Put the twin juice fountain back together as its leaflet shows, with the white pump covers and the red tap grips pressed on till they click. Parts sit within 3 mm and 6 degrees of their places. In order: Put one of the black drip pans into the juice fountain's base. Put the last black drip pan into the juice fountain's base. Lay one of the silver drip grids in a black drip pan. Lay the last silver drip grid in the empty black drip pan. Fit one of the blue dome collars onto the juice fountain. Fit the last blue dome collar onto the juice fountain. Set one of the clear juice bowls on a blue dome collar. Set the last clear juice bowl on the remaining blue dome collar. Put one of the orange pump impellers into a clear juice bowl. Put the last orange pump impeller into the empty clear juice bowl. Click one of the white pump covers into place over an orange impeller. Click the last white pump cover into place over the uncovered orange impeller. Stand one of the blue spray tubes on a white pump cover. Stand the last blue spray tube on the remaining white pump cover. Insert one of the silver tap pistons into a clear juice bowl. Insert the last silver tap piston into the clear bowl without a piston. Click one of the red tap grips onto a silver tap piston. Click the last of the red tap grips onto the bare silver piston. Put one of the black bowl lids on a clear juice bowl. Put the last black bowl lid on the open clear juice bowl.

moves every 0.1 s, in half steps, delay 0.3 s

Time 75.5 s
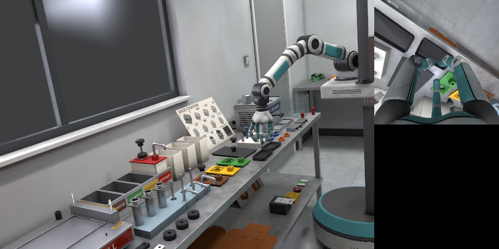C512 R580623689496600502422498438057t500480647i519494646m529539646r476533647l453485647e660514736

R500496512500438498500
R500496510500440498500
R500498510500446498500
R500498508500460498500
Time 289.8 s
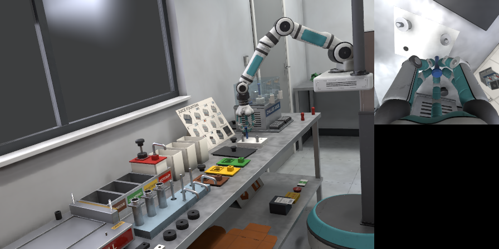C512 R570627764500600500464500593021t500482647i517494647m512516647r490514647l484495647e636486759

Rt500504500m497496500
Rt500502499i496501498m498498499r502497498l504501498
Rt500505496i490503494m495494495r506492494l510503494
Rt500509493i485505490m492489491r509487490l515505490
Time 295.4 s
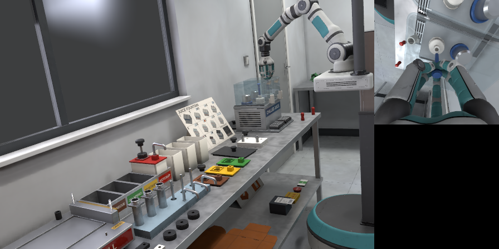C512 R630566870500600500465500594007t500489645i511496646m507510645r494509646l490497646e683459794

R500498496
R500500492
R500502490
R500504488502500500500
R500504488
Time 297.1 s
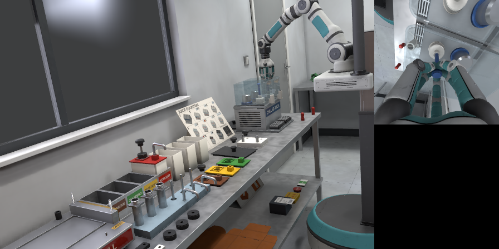C512 R629570866500600501465499594007t500489645i511496646m507510645r493509646l490497646e682458793

R502510500
R502508500
R502508498
hold
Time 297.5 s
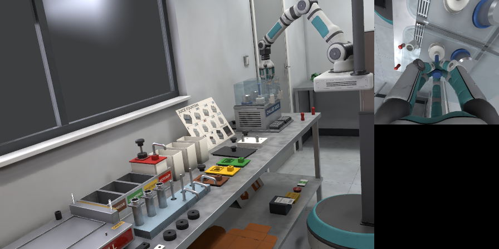C512 R629572866500600501465499594007t500489645i511496646m507510645r493509646l490497646e682459794

hold
hold
R502498500
hold
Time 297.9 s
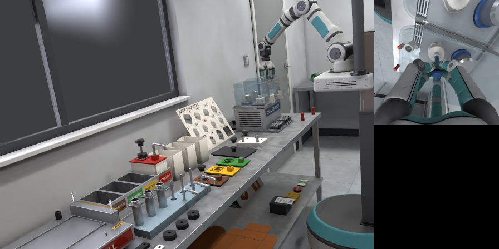C512 R629574866500600501465499594007t500489645i511496646m507510645r493509646l490497646e681459794

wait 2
Rt500505497i488505492m494493495r507490493l511503493
Rt500502499i496502498m498498499r503497498l504501498
Rt500499500i501500500m500501500r500501500l499500500
hold
Rt500499500m501500500r499500500l499500500
Ri501500499m501500499r499500499
Rt500497499i503499499m502502499r498502499l497499499
Rt500492500i508497500m505507500r495507500l492497500
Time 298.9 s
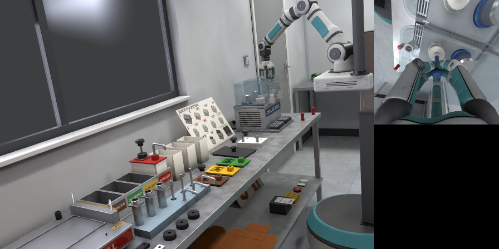C512 R629574866500600501465499594011t500487646i513496647m508511646r493511647l488496647e681459794

Ri508497500r495507500l491497500
Ri506498501r496505501l493498501
Rt500498501m501502501
hold
hold
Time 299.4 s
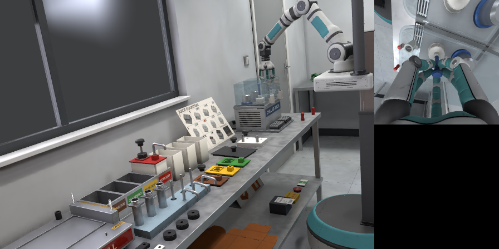C512 R629574866500600501465499594025t500480646i519494646m513517646r488516646l481494646e681459794

hold
R502478500
R502456498
R504440492502498500500
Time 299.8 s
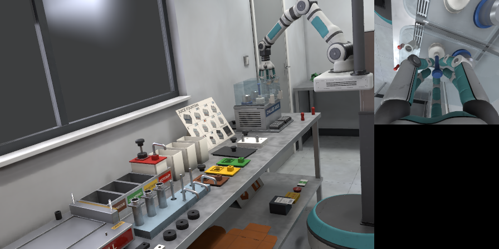C512 R629574866500600501465499594027t500479647i521493647m513518646r487517647l479493647e681459794

R503436478
R499446452500494500500
R498462424502492500500
R497468400504490502500
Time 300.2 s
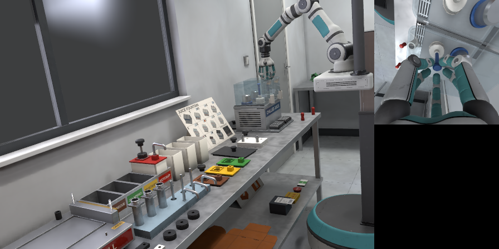C512 R630566865500600501465499594027t500479647i521493647m513518646r487517647l479493647e684457791

R497468386504488502500
R497472378502486500500
R493480378502486500500
R487492380502486502500
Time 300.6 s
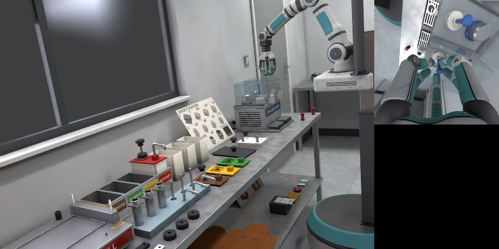C512 R629556850499600503460496591027t500479647i521493647m513518646r487517647l479493647e690450778

R481506380502486502500
R473524383502484500500
R465538389502484500500
R459552397502486500500
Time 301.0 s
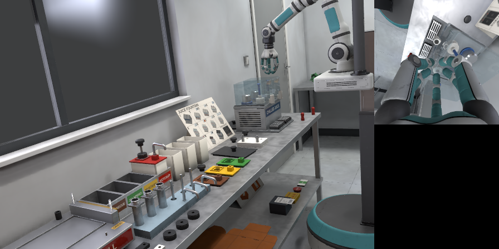C512 R627552824498600507450493586027t500479647i521493647m513518646r487517647l479493647e699445763

R457562405504486500500
R454572411504486502500
R452576415502486502500
R452578417502486502500
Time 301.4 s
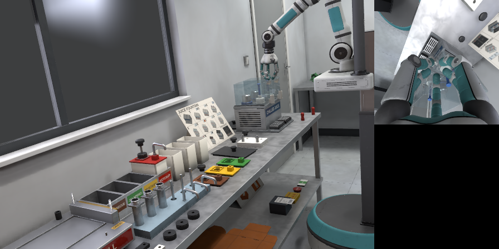C512 R619560800497600509441491580027t500479647i521493647m513518646r487517647l479493647e700444758

R452578419502486502500
R452580419502486500500
R450580419502488502500
R450580419504488502500
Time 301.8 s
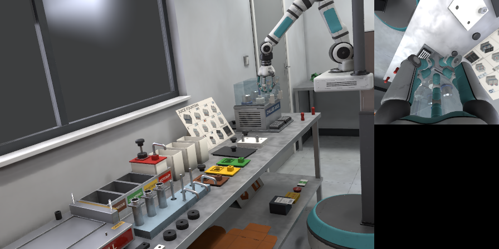C512 R608576781496599513433488573027t500479647i521493647m513518646r487517647l479493647e686447758

R452580419504486502500
R452580419502486500500
R452578421502488500500
R454574423504488502500
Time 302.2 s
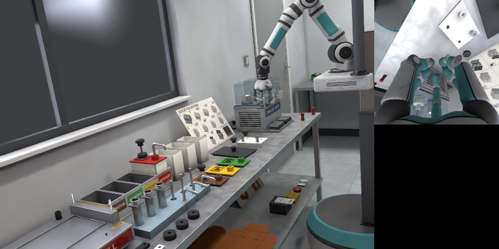C512 R597594763495599515426486566027t500479647i521493647m513518646r487517647l479493647e668455753

R458568429504488502500
R469552447502490502500
R479534467500494502500
R492516484
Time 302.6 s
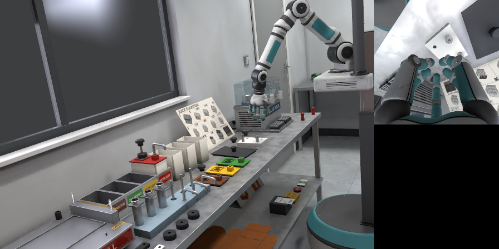C512 R587611746494598518420485558027t500479647i521493647m513518646r487517647l479493647e651468744

R500504496
R502498500
hold
Rt500488500i509497499m504505500r495507499l494498500
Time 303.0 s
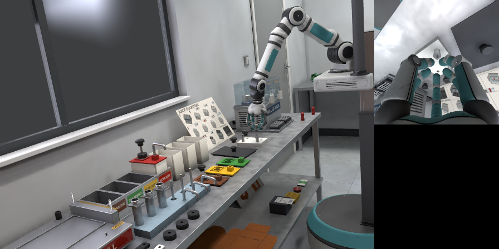C512 R581619737493598519417484554027t500479647i521493647m513518646r487517647l479493647e645475738

Rt500484500i508497499
Rt500483500i508497499m503505500r495507499l494498500
Rt500489500i511496501r493510501
Ri511497501r492511501
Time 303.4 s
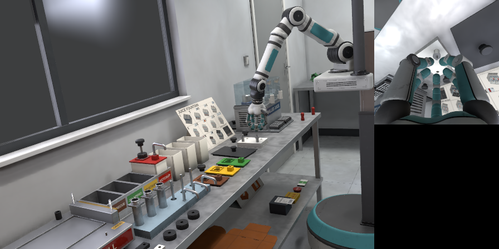C512 R581619737493598519417483554034t500474647i524492646m514519646r485520646l477493647e645475738

Rr492511501
Rr492511500
Rr492511500
hold
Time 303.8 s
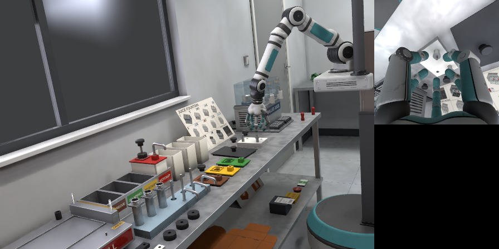C512 R581619737493598519417483554055t500460647i535488647m516523646r478531647l473491647e645475738

hold
Rr499502500
hold
hold
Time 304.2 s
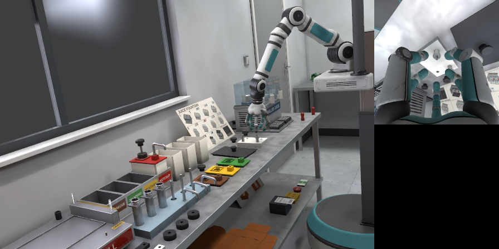C512 R581619737493598519417483554065t500459647i538488647m517523646r469542647l473491647e645475738

R502514500
R502534500
R502550500
R502556500
R502546500
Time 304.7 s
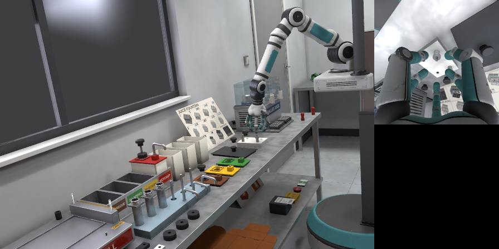C512 R581622737493598519417484554065t500459647i538488647m517523646r469543647l473491647e644476738

R502530500
R502514502
hold
hold
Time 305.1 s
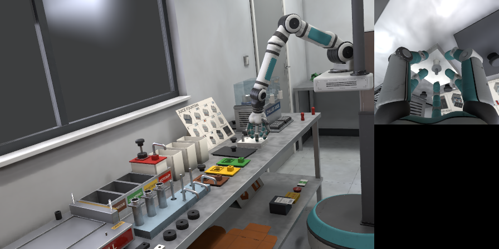C512 R581633737493598519417484554065t500459647i539488647m517523646r469543647l473491647e639484737

hold
Rm495493501l508503501
hold
Rm495493501l508503501
Rm495493500l508502500
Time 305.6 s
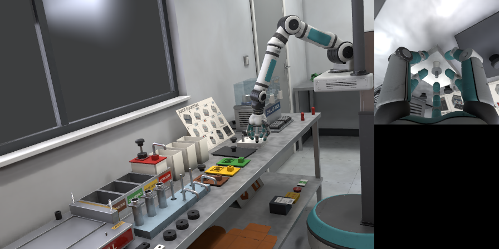C512 R581634737493598519417484554065t500459647i539488647m516523646r469543647l473491647e638485737

Rm495493500l508502500
Rm495493500l508502500
R504498500m495493499l508503499
Rm494493499l508504499
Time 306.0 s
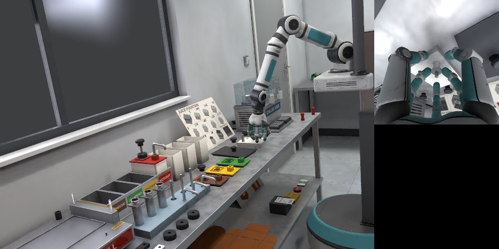C512 R581634737493598519417483554059t500459647i539488647m511516648r469543647l481494648e638485737

Rm492492497l510505497
hold
Rl510505496
hold
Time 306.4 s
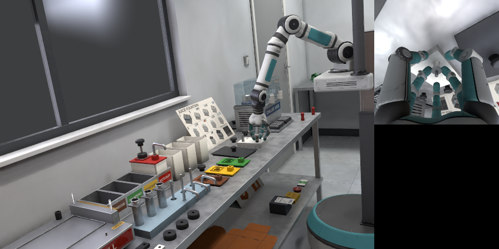C512 R581634737492598519417483554058t500459647i539488647m511514651r469543647l482494651e638485737

R502498500
R504480500
R504460502
R508440508500498500500
R516430518500496498500
R533430537500492498500
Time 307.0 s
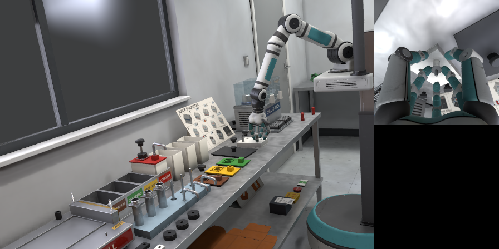C512 R581631737492598519417483554058t500459647i539488647m511514652r469543647l483493652e639484737

R550432555500488500500
R560428566498484500500
R562426570500484500500
R562426572500484498500
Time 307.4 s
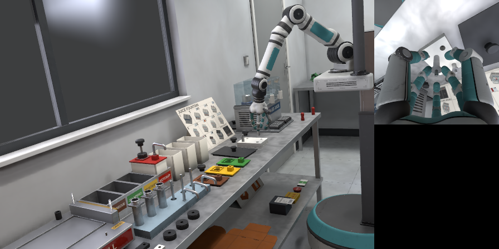C512 R586617743492598518415484550058t500459647i539488647m511514652r469543647l483493652e646473741

R562424572500484498500
R562424572500484500500
R564426570500484500500
R564426570502484498500
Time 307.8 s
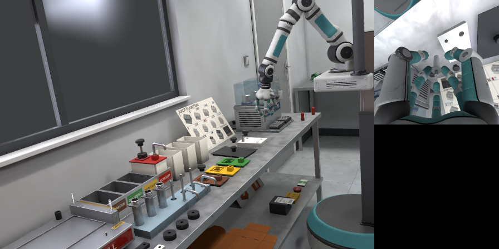C512 R599601758490598516409484539058t500459647i539488647m511514652r469543647l483493652e662458750

R564424572502484498500
R562424574502484498500
R562426574500482500500
R558428576500482500500
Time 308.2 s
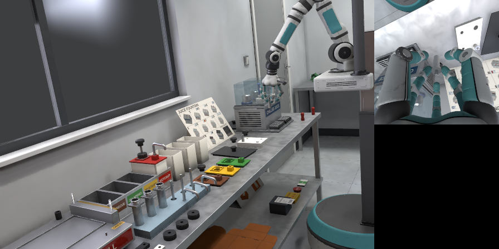C512 R614583775488598514405484526058t500459647i539488647m511514652r469543647l483493652e690446756

R554430583502484498500
R547436591502482498500
R537444595502482500500
R515464594502484500500
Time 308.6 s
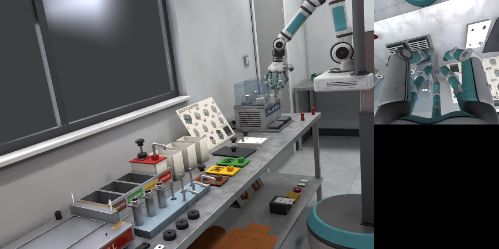C512 R625569790485598513402484514058t500459647i539488647m511514652r469543647l483493652e706443755

R496486586502486498500
R482504581502488498500
R478516571502490500500
R485536546
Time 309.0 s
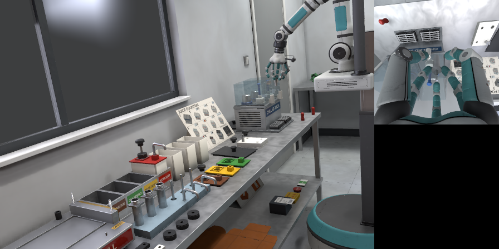C512 R631559809484598511401483501058t500459647i539488647m511514652r469543647l483493652e712443752

R495552522502498500500
R500552508
R502542502
R502522500
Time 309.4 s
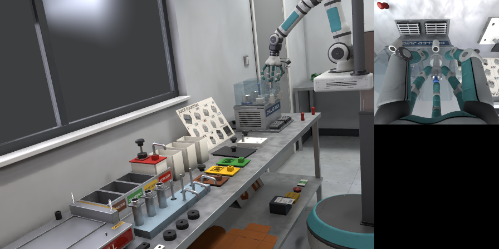C512 R627565822484598510401484495058t500459647i539488647m511514652r469543647l483493652e702444761

hold
hold
hold
hold
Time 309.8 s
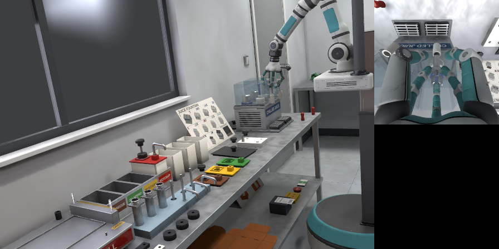C512 R627573822484598511401484495058t500459647i539488647m511514652r469543647l483493652e696445766

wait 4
R504502500
R506506498498500500500
R506508498
R502506500
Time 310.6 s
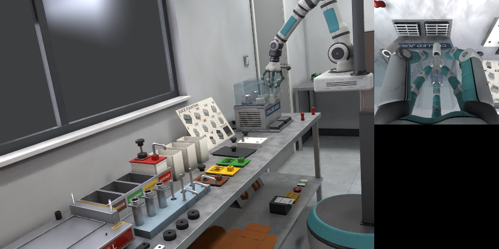C512 R627573822484598511401484495058t500459647i539488647m511514652r469543647l483493652e697445765

R500504502
R500502502
R500502502
R502502500
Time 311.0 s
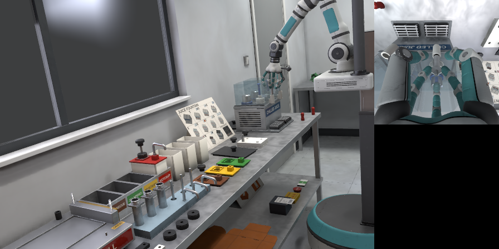C512 R627575822484598510401484495058t500459647i539488647m511514652r469543647l483493652e696446766

R504504500
R504506500
R504506500
hold
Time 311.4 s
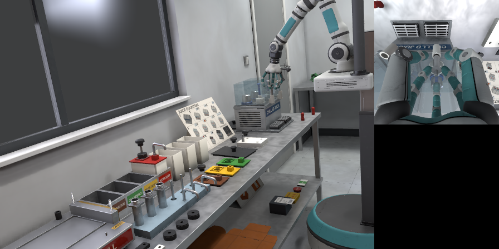C512 R627576822484598510401484495058t500459647i539488647m511514652r469543647l483493652e695446767

hold
R502500500
R502512500
R502526500
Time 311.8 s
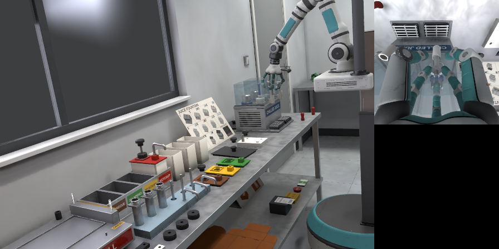C512 R627577822484598510401484495058t500459647i539488647m511514652r469543647l483493652e694446768

R502536500
R502536500
R502528500500500500500
R504518500
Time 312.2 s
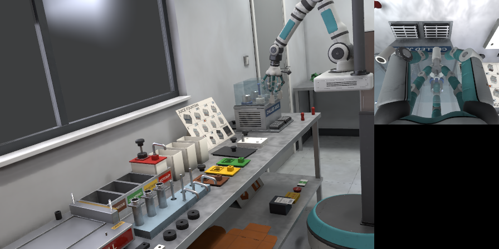C512 R627581822484598510401484495058t500459647i539488647m511514652r469543647l483493652e692447769

R504508500
hold
hold
Rm505507500l492498500
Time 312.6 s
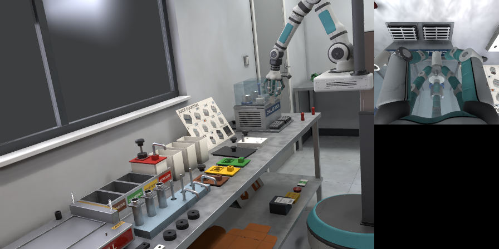C512 R627587822484598510401485495058t500459647i539488647m511514652r469543647l483493652e688448772

Rm504508500r499501500
Rl491499500
Rm504507500l492498500
Rm501501499l498499499
Rm500499499l501500499
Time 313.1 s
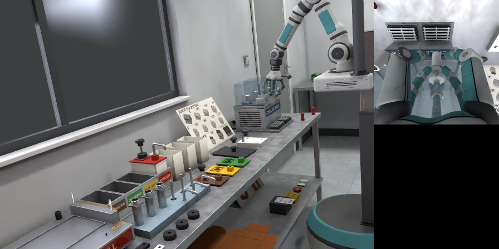C512 R627587822484598510401485495061t500459647i539488647m513517651r469543647l479493651e688449773

Rr500499500l503500499
Rm499498500r501498500
hold
Rr502498500
hold
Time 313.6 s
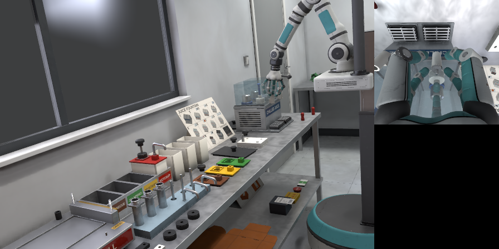C512 R627587822484598510401485495064t500459647i539488647m515520651r469543647l476491650e688449773

hold
R502476500r500501500
R502450500r499502500
R502420500m501501499l500500499
R502404498m502503499r499501500l498500498
R500408492m503505499l496499498
R496428484m502504498l496500498
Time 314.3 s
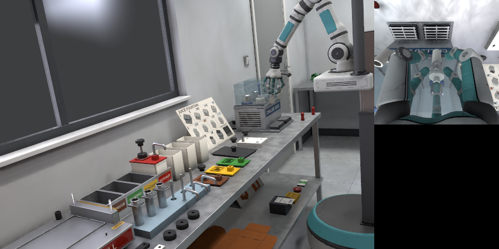C512 R627580822484598510401485495063t500459647i539488647m515519651r469543647l476491650e694446768

R485456460m501502498l498500498
R476480433m500500498
R467494409
R461500393m500500499
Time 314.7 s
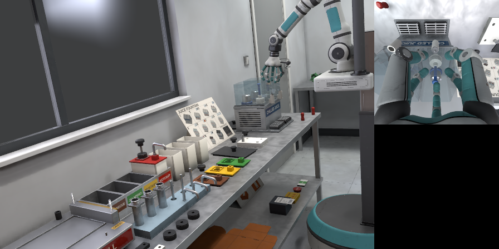C512 R626563820484598510401484495066t500459647i539488647m517523649r469543647l474491648e702444761

R455508389
R449518391
R443534400
R437548410
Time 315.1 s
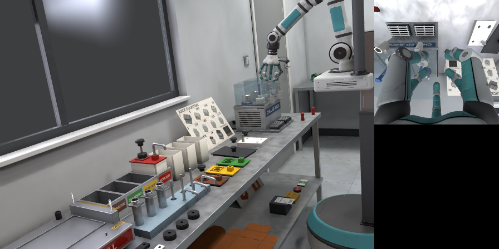C512 R619561802484598511401485495066t500459647i539488647m517523647r469543647l474491647e705443756

R432562422
R428572432
R428580442
R429584448
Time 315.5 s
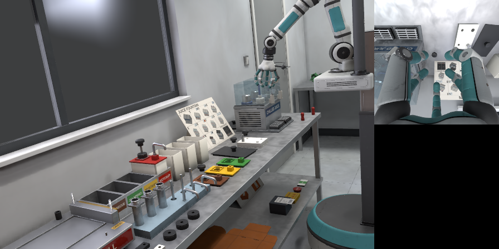C512 R605569777485598511401485495066t500459647i539488647m517523647r469543647l473491647e691446756

R429588454
R429590458500500504500
R429590460
R429590460
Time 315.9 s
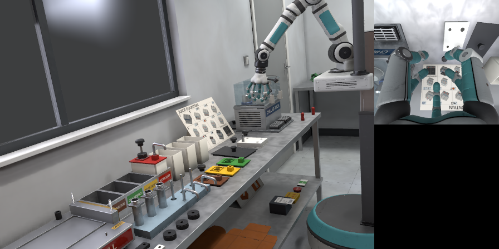C512 R591585766485598511401485495066t500459647i539488647m517523647r469543647l473491647e673452755

R433586462
R439580468
R453560475
R470540485
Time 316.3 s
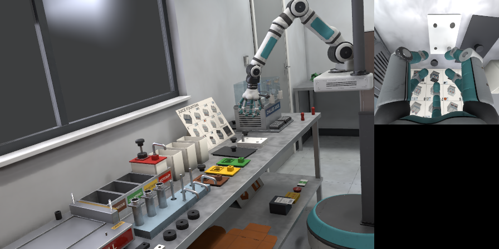C512 R575604756484598511401485495066t500459647i539488647m517523647r469543647l473491647e652466751

R486518492
hold
hold
hold
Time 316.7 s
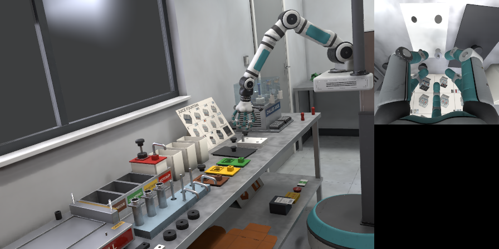C512 R564618750484598511401484495066t500459647i539488647m517523647r469543647l473491647e641479748

hold
hold
hold
hold
hold
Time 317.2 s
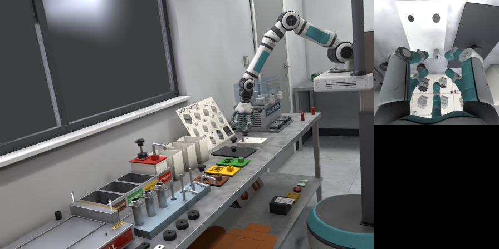C512 R563619750483598511401484495066t500459647i539488647m517523647r469543647l473491647e640479748

R504516500
R506536498
R506552498
R504556498
R502546500
R504530502
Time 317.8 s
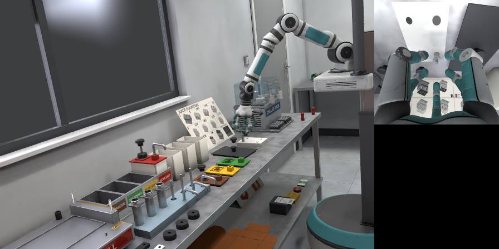C512 R564624750483598511401484495066t500459647i539488647m517523647r469543647l473491647e638482748

R504514502
hold
R502498500
hold
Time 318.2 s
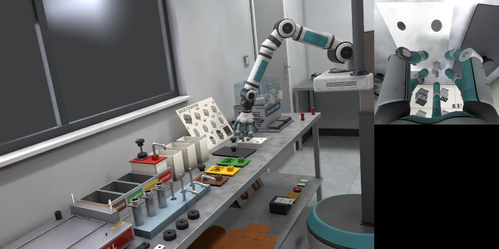C512 R564634750483598511401484495066t500459647i539488647m517523647r469543647l473491647e634489747

Rm494492500l508503501
Rm495493501
Rm495493501l508503501
Rm495493500l508503500
Rm495493500l508502500
Rm495493499l508502499
